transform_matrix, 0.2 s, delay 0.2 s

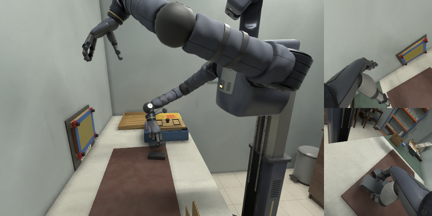R 414 -244 69, 0 0 -100, -26 96 0, 34, tips 15 21 124, 23 70 125, 6 70 126, -10 42 56, -22 42 51. L 612 -10 569, 0 0 -100, -100 0 0, 96, tips 15 12 123, 21 -106 124, 4 -106 125, -13 -107 122, -28 -104 102. Camera 448 675 556, -7 -96 -28, -100 8 -3
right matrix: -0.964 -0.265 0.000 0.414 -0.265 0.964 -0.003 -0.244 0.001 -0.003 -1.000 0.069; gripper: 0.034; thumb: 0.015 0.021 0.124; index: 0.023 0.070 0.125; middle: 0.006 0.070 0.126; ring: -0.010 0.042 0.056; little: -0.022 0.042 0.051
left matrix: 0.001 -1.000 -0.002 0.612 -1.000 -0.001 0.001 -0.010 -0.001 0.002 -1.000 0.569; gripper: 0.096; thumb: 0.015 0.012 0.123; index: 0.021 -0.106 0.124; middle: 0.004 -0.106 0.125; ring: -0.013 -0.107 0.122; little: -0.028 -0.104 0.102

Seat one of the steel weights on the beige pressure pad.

right matrix: -1.000 -0.024 -0.006 0.412 -0.024 1.000 -0.019 -0.256 0.007 -0.019 -1.000 0.117; gripper: 0.019; thumb: 0.018 0.051 0.114; index: 0.022 0.053 0.120; middle: 0.006 0.055 0.119; little: -0.021 0.041 0.052
left matrix: 0.001 -1.000 -0.001 0.611 -1.000 -0.001 0.000 -0.010 0.000 0.001 -1.000 0.569
